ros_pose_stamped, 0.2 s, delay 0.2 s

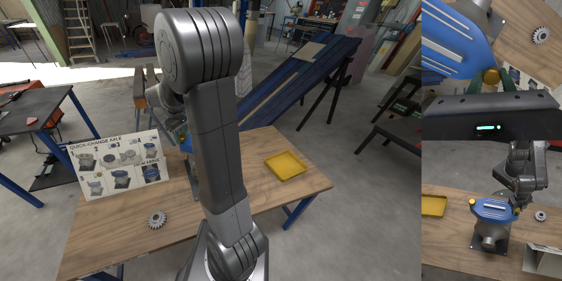R 408 296 312, 0 0 -100, -94 35 0, 37. Camera -88 23 793, 72 20 -67, 27 -96 0
pose: {position: {x: 0.4085, y: 0.2959, z: 0.3121}, orientation: {x: -0.569, y: 0.822, z: 0.000, w: 0.001}}
gripper: {position: 0.0369}

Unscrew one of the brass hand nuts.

pose: {position: {x: 0.4081, y: 0.2964, z: 0.3115}, orientation: {x: -0.886, y: 0.464, z: 0.000, w: 0.000}}
gripper: {position: 0.0273}
